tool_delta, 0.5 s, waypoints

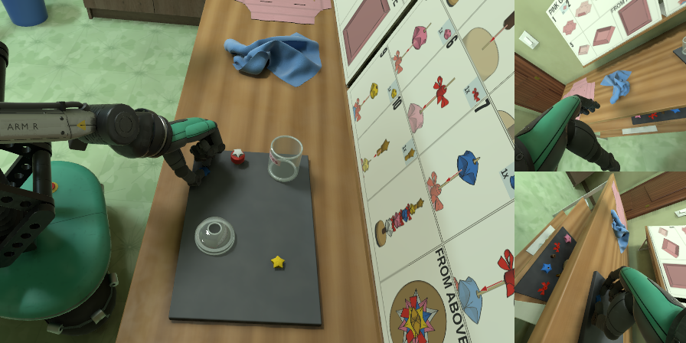R -49 529 438, 48 87 -14, 31 -2 95, 4, tips 17 33 106, 18 60 107, 7 45 64, -10 43 57, -21 41 52. L -208 331 766, 0 100 0, -94 0 -34, 96, tips 15 12 123, 21 -106 124, 4 -106 125, -13 -107 122, -28 -104 102. Camera 538, 5 76 64, 100 -6 0

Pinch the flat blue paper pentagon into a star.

R492482507523498540496t501503499i501494497m500500499r500500499l500500499 L500500500
